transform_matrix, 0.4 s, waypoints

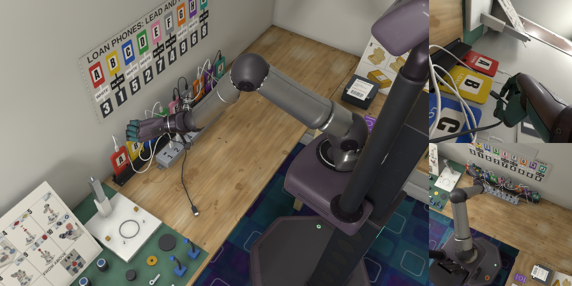R 663 353 177, 95 17 -26, -15 98 11, 0, tips 18 35 106, 19 58 108, 6 43 74, -10 40 66, -22 39 59. Base. Camera -175 811 1168, 45 -47 -76, -72 -69 0
matrix: -0.274 -0.148 0.950 0.663 0.064 0.983 0.172 0.353 -0.960 0.108 -0.260 0.177; gripper: 0.000; thumb: 0.018 0.035 0.106; index: 0.019 0.058 0.108; middle: 0.006 0.043 0.074; ring: -0.010 0.040 0.066; little: -0.022 0.039 0.059
base: 0.000 0.000 0.000

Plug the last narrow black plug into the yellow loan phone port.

matrix: -0.277 -0.148 0.949 0.665 0.098 0.979 0.181 0.354 -0.956 0.143 -0.257 0.178; thumb: 0.018 0.037 0.105; index: 0.020 0.053 0.106; middle: 0.006 0.043 0.073; ring: -0.010 0.040 0.065; little: -0.021 0.039 0.058
